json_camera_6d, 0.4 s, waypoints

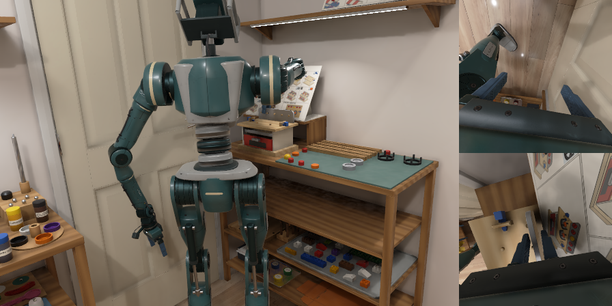R 199 -230 1986, -9 90 42, 74 -22 64, 23. L -332 444 1693, 21 90 39, -62 -18 77, 110. Base. Camera 1387, -6 -96 -28
{"right": {"position": [0.199, -0.230, 1.986], "rotation": [-0.667, -0.368, 0.648, 0.739, -0.216, 0.638], "gripper": 0.023}, "left": {"position": [-0.332, 0.444, 1.693], "rotation": [-0.759, 0.400, -0.513, -0.615, -0.183, 0.767], "gripper": 0.110}, "base": [0.000, 0.000, 0.000]}

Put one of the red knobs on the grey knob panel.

{"right": {"position": [0.205, -0.272, 1.963], "rotation": [-0.653, -0.363, 0.665, 0.752, -0.210, 0.625], "gripper": 0.036}, "left": {"position": [-0.332, 0.444, 1.693], "rotation": [-0.759, 0.400, -0.513, -0.615, -0.184, 0.767], "gripper": 0.110}, "base": [0.000, 0.000, 0.000]}
